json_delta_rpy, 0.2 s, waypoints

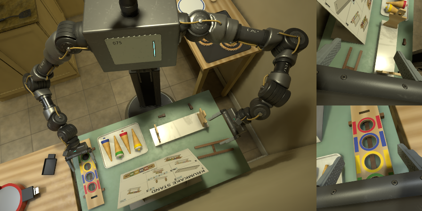R 523 -366 69, 74 21 -64, 27 -96 0, 110. L 446 333 286, 19 -68 -71, -96 -27 0, 110. Base. Camera 642 73 1149, -37 0 -93, 8 100 -3

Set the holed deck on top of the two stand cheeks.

{"right": {"position": {"x": 3.6, "y": 1.0, "z": -5.1}}, "left": {"position": {"x": 0.0, "y": -0.2, "z": 0.1}}, "base": {"forward": 0.1, "left": 0.0, "turn_left": 0.0}}
